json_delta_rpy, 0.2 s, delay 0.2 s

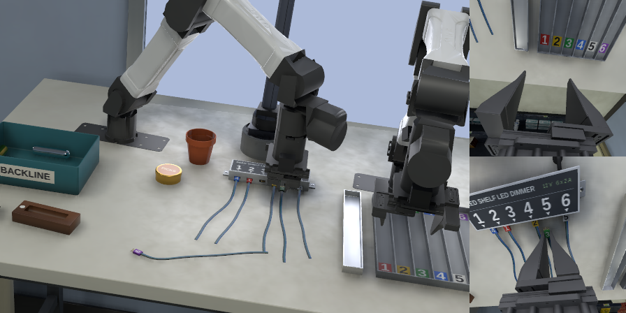R 180 69 23, -4 -2 -100, -9 100 -1, 9. L 399 293 120, -2 0 -100, -1 100 1, 75. Camera 1498 188 750, -88 -15 -46, -21 97 10

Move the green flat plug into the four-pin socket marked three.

{"right": {"position": {"x": -2.6, "y": -17.5, "z": -1.5}, "rotation": {"roll": -0.3, "pitch": 0.4, "yaw": 0.0}, "grip": 0.00}}
